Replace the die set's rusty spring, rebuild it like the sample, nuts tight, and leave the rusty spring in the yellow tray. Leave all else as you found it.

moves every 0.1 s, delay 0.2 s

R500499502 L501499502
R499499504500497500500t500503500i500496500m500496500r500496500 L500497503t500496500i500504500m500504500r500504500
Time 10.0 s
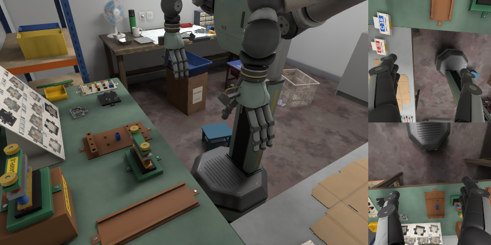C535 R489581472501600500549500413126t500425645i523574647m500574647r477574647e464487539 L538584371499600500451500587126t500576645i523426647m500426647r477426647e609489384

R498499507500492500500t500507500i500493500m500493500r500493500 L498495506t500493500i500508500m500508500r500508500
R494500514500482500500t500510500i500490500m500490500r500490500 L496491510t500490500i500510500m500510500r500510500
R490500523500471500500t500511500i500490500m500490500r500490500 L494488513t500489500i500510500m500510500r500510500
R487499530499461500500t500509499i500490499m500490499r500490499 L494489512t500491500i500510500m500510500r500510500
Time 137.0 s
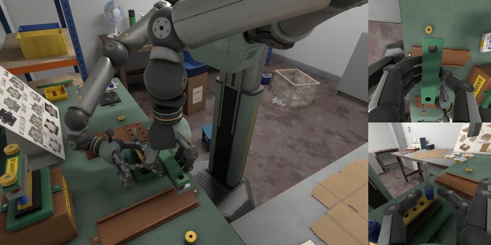C535 R466626386596519480479503402033t500474645i523600632m500524647r477603629e434562460 L491594345500600500413500450025t500522645i523479646m500479646r477479645e561495348

R494454506499500502500
R493456509496499506500
R491467516491496515500
R489478522486493524500
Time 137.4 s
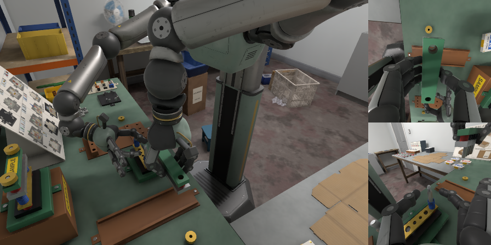C535 R464611386596520480479502402039t500471645i523600632m500528647r477603629e426555466 L491594345500600500413500450025t500522645i523479646m500479646r477479646e561495348

R487485527483489531500
R486489530482485534500
R486491531484482535500e486453521
R486492530486480534500e493453516
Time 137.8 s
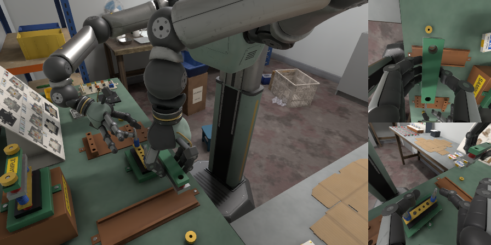C535 R458601394586547482492479403040t500471645i523600632m500528647r477603629e415543481 L491594345500600500413500450025t500522645i523479646m500479646r477479646e561495348

R487492529488477534500
R487493530491476534500
R487493529494475533500
R487493528497474531500e511456494
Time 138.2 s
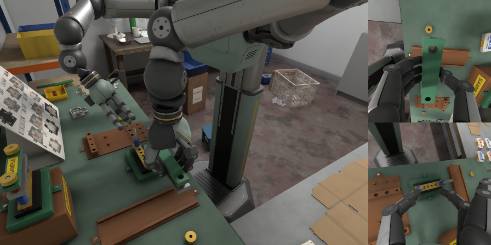C535 R451599407555583489536464414040t500471645i523600632m500528647r477603629e411524490 L491594345500600500413500450025t500522645i523479646m500479646r477479646e561495348

R490494524500477526500e514456491
R492495520501481521500e513468490
R494496514502486515500e511479490
R496498509502492509500e509486491
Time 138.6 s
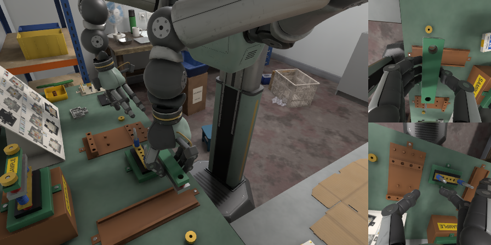C535 R445597419516599497576486437040t500471645i523600632m500528647r477603629e414505490 L491594345500600500413500450025t500522645i523479646m500479646r477479646e561495348

Re505493495
hold
R501499502500500500500
hold
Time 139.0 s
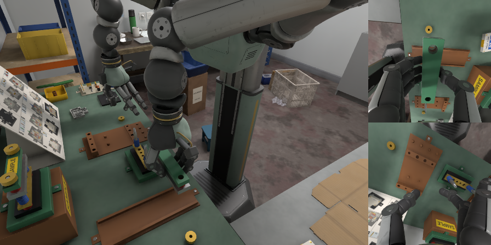C535 R442596423500600500586500448040t500471645i523600632m500528647r477603629e418498488 L491594345500600500413500450025t500522645i523479646m500479646r477479646e561495348

hold
hold
R501500501
hold
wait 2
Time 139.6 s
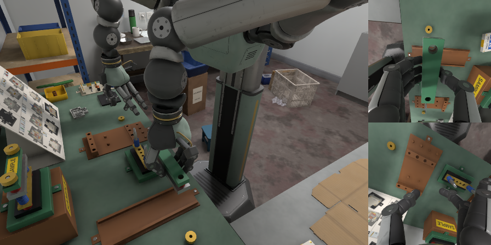C535 R443596423500600500586500448040t500471645i523600632m500528647r477603629e418498488 L491594345500600500413500450025t500522645i523479646m500479646r477479646e561495348

Rt500498501i500502498m500502501r500499501
Rt500486504i500496503m500513503r500492506
Rt500474504i500485510m500530503r500482513
Rt500463501i500478513m500535500r500475515
Rt500466497i500482509m500533497r500479512
Rm500521496
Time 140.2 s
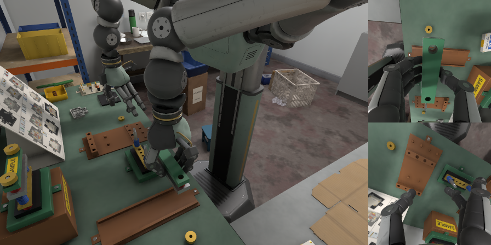C535 R443596423500600500586500448073t500456649i523589640m500547651r477592637e418498488 L491594345500600500413500450025t500522645i523479646m500479646r477479646e561495348

Rt500485496r500494503
Ri500500499
hold
hold
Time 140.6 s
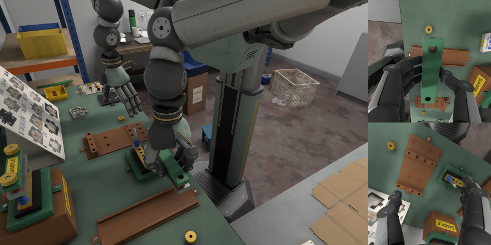C535 R443596423500600500586500448126t500428646i523574647m500573647r477575647e418498488 L491594345500600500413500450025t500522645i523479646m500479646r477479646e561495348

R500500504500494500500t500503500i500496500m500497500r500496500
R498501508500486500500t500507500i500493500m500493500r500493500
R496502513500474500500t500510500i500490500m500490500r500490500
R494504519500462500500t500511500i500490500m500490500r500490500 L500496503
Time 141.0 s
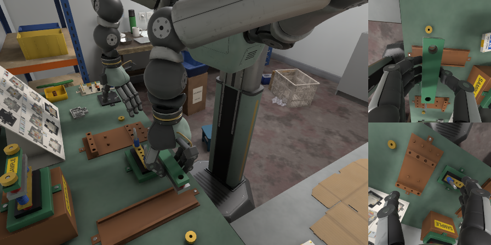C535 R442596423500600501589500454126t500426645i523572647m500572647r477572647e418498488 L491594345500600500413500450025t500522645i523479646m500479646r477479646e561495348

R493505523500454500500t500509500i500489500m500490500r500490500e496496517 L497496507
R492505524500449500500t500507500i500489500m500489500r500490500e496495519 L493496514
R492506525500448499500t500506499i500489499m500489499r500490499e497496519 L486496526
R491506525500447499500t500506499i500489499m500489499r500490499e497497520 L480497536
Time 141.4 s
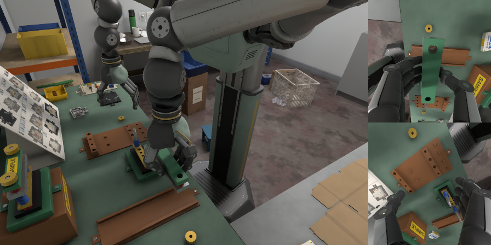C535 R440598431500600500599500512103t500438646i523559647m500559647r477559647e416497494 L490594346500600500413500450025t500522645i523479646m500479646r477479646e560495348

R491506525500446500500t500507500i500489500m500489500r500490500e497498520 L474496546
R491506525500447500500t500508499i500489500m500489500r500489500e497499519 L471496551
R492506526500447500500t500509499i500488500m500489500r500488500e498500520 L471497553
R493505525500447500500t500510500i500488500m500488500r500488500e494509523 L471497553
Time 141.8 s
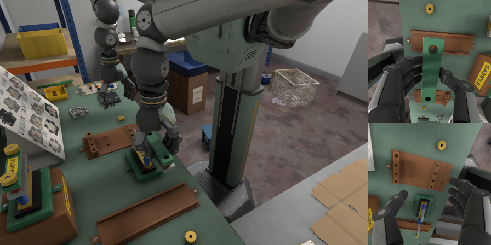C535 R436601441500600500560500580084t500444645i523546646m500546646r477548647e415495503 L481594363500600500413500451025t500522645i523479646m500479646r477479646e551494351

R493505524500447500500t500510500i500488500m500488500r500488500e493513524 L472497552
R492506524500446500500t500510500i500495500m500494500r500489500e493516525 L473497549
R492506524500447500500t500510500i500495500m500495500r500495500e495515524 L478503540
R493507524501448500500t500510500i500496500m500496500r500496500 L484508530
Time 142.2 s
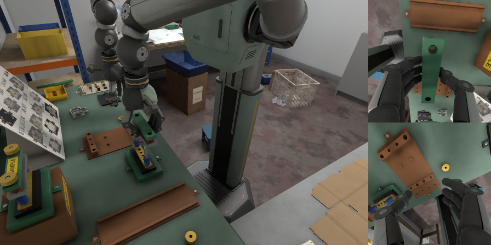C535 R432604452500600500484500599060t500454645i523532646m500532646r477534647e413498514 L468594386500600500413500450025t500522645i523479646m500479646r477479646e533493359

R494512523500448501500t500511500 L491516517
R494518521500450501500t500504500i500498500r500497500e496521519 L498522506
R496529517501460500500t500516496i500491498m500490498r500490498e493528513 L502518500
R496536513501471500500t500502500i500499500m500499500r500499500e493532506 L502509500
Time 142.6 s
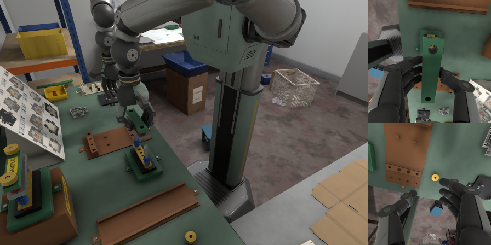C535 R428609462500600499419500558045t500465645i523528646m500528646r477529647e412503525 L461601397501600500413501450025t500522645i523479646m500479646r477479646e521496365

R498536509500482500500t500501500e494529502 L501502500
R500529504500492500500t500498501i500504501m500504501r500504501e495524499
R502519501e497519496 L502497500
R502510500e498511499
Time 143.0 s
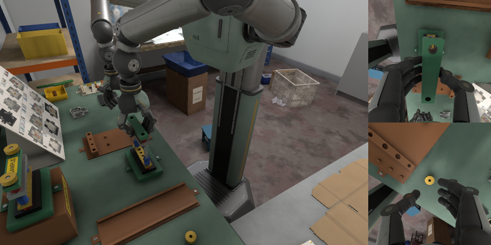C535 R426624467501600500403501524038t500470644i523526646m500526646r477526646e409516529 L461606397500600500413501450025t500522645i523479646m500479646r477479646e519500365

R502504499499500501500m500501500e499505500
Re500503498
hold
hold
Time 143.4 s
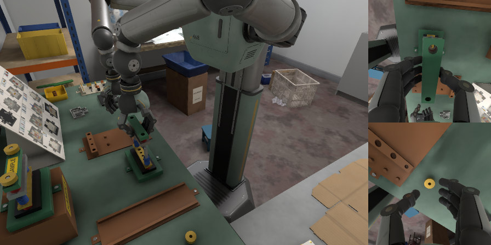C535 R426629467500600500403500523039t500470644i523528646m500527646r477527647e408522529 L461606397500600500413501450025t500522645i523479646m500479646r477479646e519500364

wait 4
L502497500
L503497499
R502499499
hold
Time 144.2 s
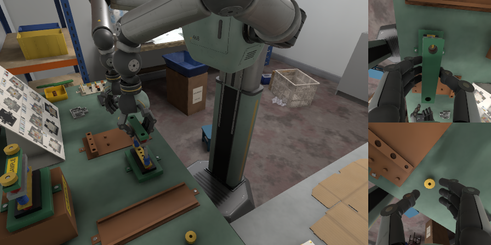C535 R426629467500600500403500523040t500470644i523528646m500528646r477527647e408522529 L461606397500600500413501450025t500522645i523479646m500479646r477479646e519501364

hold
hold
R501503501500500501500 L502500500
R501508500501500502500 L502503501
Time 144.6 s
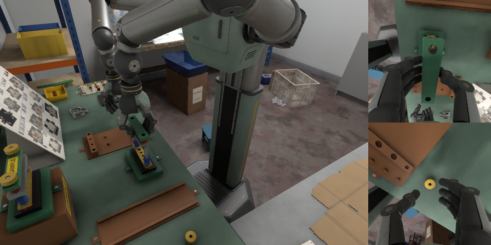C535 R426629467500600500403500523040t500470644i523528646m500528646r477527647e408522529 L461606397500600500413501450025t500522645i523479646m500479646r477479646e520501364

R502513500501500503500 L502506501
R502516499501500503500 L501506500
R501516500500500502500 L502506500
R501514501i500499500m500498500r500498500 L502505500
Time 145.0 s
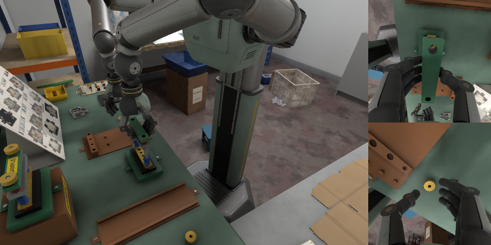C535 R426633467498600501403498523040t500470644i523528646m500528646r477527647e408524526 L461609397500600500413501450025t500522645i523479646m500479646r477479646e519502364

R502510501t500504500i500495500m500495500r500495500 L502506501
R502507501r500495500 L501506501
R501503500i500495500m500495500r500495500 L501506500
Rt500504500i500496500m500496500 L501505500e496503502
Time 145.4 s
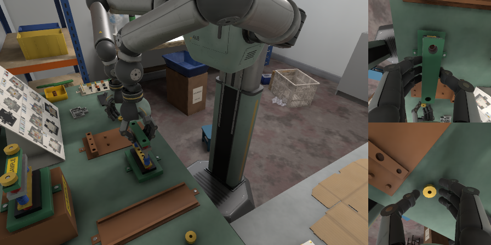C535 R426639467496600501403496523038t500471644i523527646m500526646r477526647e407527524 L462613397500600500413501450025t500522645i523479646m500479646r477479646e518505364

Rt500504501 L502505500e496503502
L502505500e497504501
Rt500502500i500499500m500498500r500498500 L501505500e497505501
Rt500510497i500494499m500494499r500494499 L501505500e497505501
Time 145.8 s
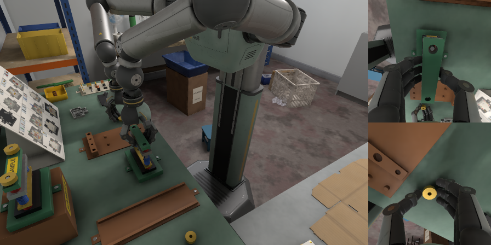C535 R426640467496600501403496523029t500475644i523521646m500521647r477521647e407528524 L462617397501600500413501450025t500522645i523479646m500479646r477479646e517507364

Rt500516494i500491498m500490497r500490497 L502504500
L502503500
Rt500509497i500496499m500491498r500495499
Rt500503499i500500501m500491498r500500501
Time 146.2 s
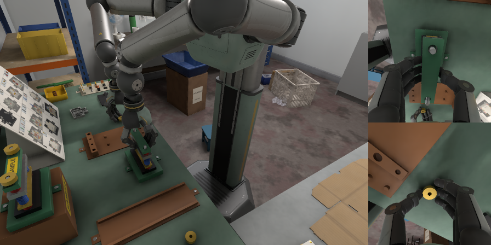C535 R426640467496600501403496523023t500479644i523517646m500520647r477516646e407528524 L461620397500600500413501450025t500522645i523479646m500479646r477479646e516509364

Rt500500501i500502501m500492498r500502501
Rt500499501i500503501m500493498r500503501
Rt500499501i500503501r500503501 L501500500t500471486i500516494m500516495r500516494
Rm500495499r500503501 Lt500490497i500506499m500505499r500506499
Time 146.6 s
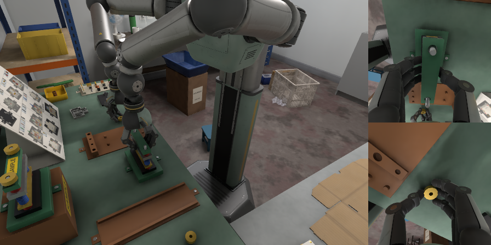C535 R426640467496600501403496523024t500480644i523514646m500522647r477512645e407528524 L462621397500600500413500450025t500522645i523479646m500479646r477479646e516509364

Rt500499500i500502500 L502499500t500501500i500499500m500499500r500500501
Ri500502500m500496499 Lr500499500
Rr500501500 Lt500501500
Li500499500m500499500r500499500
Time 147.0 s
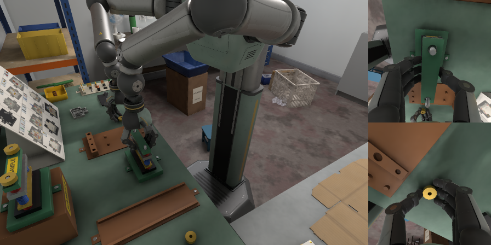C535 R426640467496600501403496523025t500478645i523516646m500520647r477515646e407528524 L462621397500600500413500450029t500524645i523477646m500477647r477478647e516509364

R501498500r500501500 Lt500502500i500498500m500498500r500498500
R502493500m500497499 Li500498500
R502486500 L501498500i500499500
R501474499 L502492500t500504500i500496500m500496500r500496500
R501461498m500498500 L502484500t500505500i500496500m500495500r500495500
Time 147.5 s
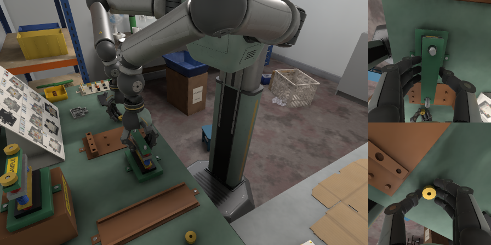C535 R427638467496600501403496523026t500477645i523518646m500520647r477517646e407527524 L462621397500600500413501450033t500526645i523475646m500475647r477475646e516509364

R504450495500498500500e504473502 L502471500i500496500r500496500
R507446490501495500500e503469498 L502460500t500501500i500499500m500499500r500499500
R512449479501491500500e503470483 L504459496499496500500m500501500r500501500
R518457468500486500500e506465467 L507464491500489500500
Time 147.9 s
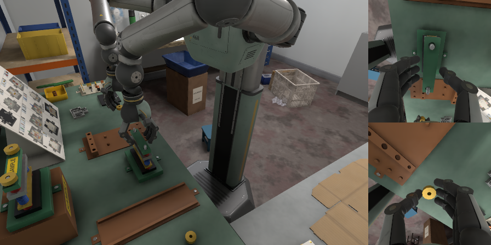C535 R427621465496600500402496521026t500477645i523518646m500520647r477517646e408519527 L462612397500600500413500450041t500530645i523472646m500471647r477471646e518505364

R523469458500482500500e508466453 L514478478500474500500
R525481452501479500500e509476445 L522493465500460500500
R527490449501478500500e510487443 L528503457500451501500
R528495448500477500500e513493444 L531506453500446501500
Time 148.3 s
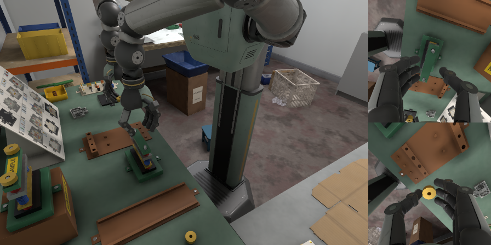C535 R435605450496600500400496498026t500477645i523518646m500520647r477517646e411504515 L466599390500600500431500428040t500530645i523472646m500472647r477472646e525497361

R528497449499477500500e516496447 L532506454500445500500
R528497451499477500500 L531506454499444500500
R526498454499479500500 L531506454499444500500e537514484
R522498459500482500500 L530507454500444500500e536513487
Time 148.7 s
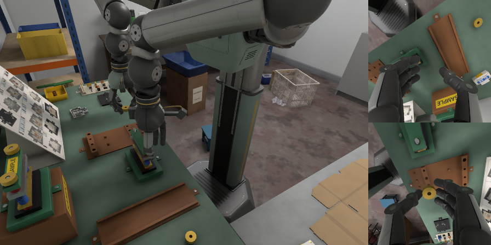C535 R447603427496600499407496464026t500477645i523518646m500520647r477517646e416500490 L479602369500600501505501400040t500530645i523472646m500472647r477472646e542503350

R518499467500485500500 L531507453500443500500e534513490
R514501476499488500500 L531508453499443500500e530506494
R507503488499493500500 L529510455499445500500e525506496
R502505496 L528515457499446500500e521512496
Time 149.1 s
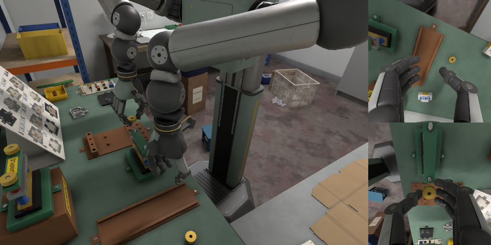C535 R456603410496600498419496441026t500477645i523518646m500520647r477517646e425499472 L492606348500600501579501438040t500530645i523472646m500472647r477472646e559509344

R500504501 L524528464499455500500
R500501501 L517537474499467500500
L510538485500480500500
L504531495500492500500
